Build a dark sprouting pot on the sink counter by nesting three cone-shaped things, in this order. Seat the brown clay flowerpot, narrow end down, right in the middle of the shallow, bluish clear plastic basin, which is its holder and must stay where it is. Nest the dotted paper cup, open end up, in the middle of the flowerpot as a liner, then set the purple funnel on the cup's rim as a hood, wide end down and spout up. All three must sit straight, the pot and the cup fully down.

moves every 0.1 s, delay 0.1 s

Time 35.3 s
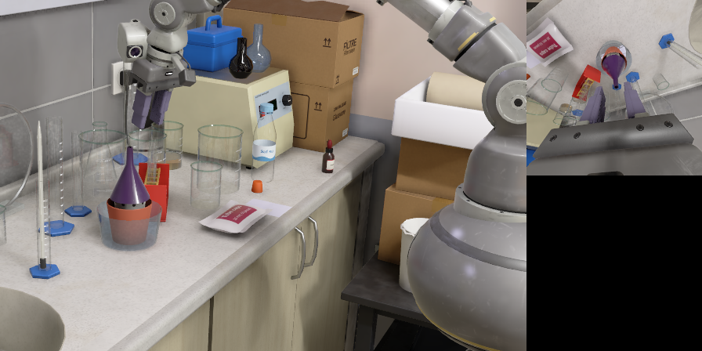C519 R451608631479596518435500424036e535518589

hold
hold
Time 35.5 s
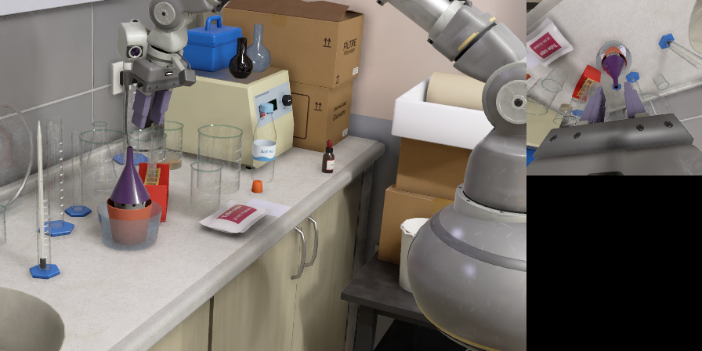C519 R451608631479596518435500424036e535518589

hold
hold
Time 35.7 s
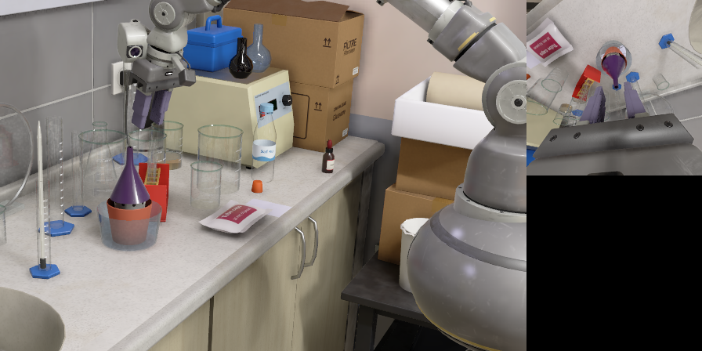C519 R451608631479596518435500424036e535518589

done
